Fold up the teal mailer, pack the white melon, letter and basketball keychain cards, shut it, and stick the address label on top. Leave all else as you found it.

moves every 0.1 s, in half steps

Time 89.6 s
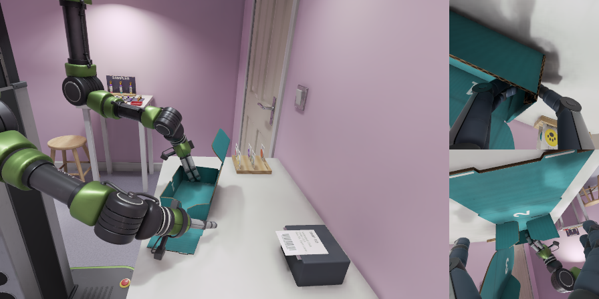C523 R474611389503557582401488512126t500406633i512593634m488593634e377546368 L477616455544588480491526596014t500517645i512488646m488483646e374547476

R499510575500502494500t500501501i500499501m500499501
R501508578500502492500t500501501i500499500
R501508570502500494500t500504503i500498502m500498502
R502506559504500495500t500503503i500497502m500497503 Lm500504499
R502504540t500505503i500496502m500496502
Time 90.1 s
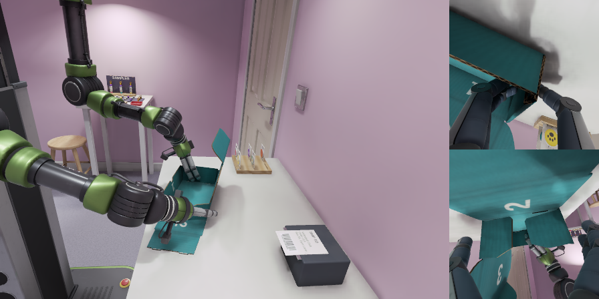C523 R474613403506556582401492513126t500409635i512591636m488591636e375546365 L477616455544588480491526596014t500517645i512488645m488483646e374547476

R502500521t500514507i500488506m500489506
R500498506t500502501i500499501m500497502
R500496500t500502501i500499501m500496502
R498496499502500501500m500496502
R501496498t500502501i500499500 Lt500498499
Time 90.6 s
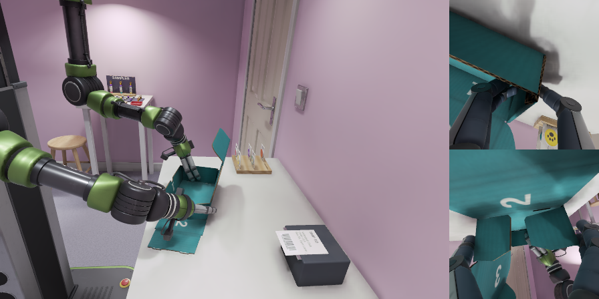C523 R475613405506555583401493513126t500414638i512586638m488587638e375546365 L477616455544588480491526596014t500517645i512488645m488484645e374547476

hold
R499498497m500498501
R499496497 Lm500502499
Lm500502500
R499496497502500501500
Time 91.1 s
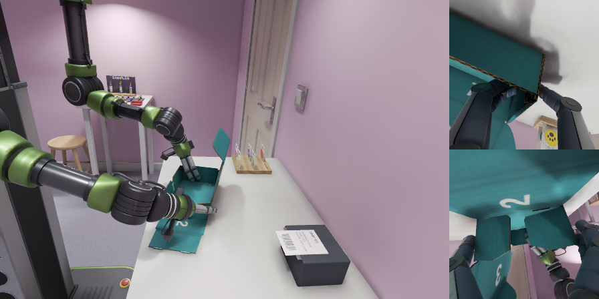C523 R475612405506555583401492512126t500414638i512585639m488586639e375546365 L477616455544588480491526596014t500517644i512488645m488484645e374547476

R499496497
R499496496t500502502
Rt500503502i500499501m500497502
Rt500504502i500498501 Lm500502499
R498498499500498500500t500505503i500497502m500495503 Lt500498500
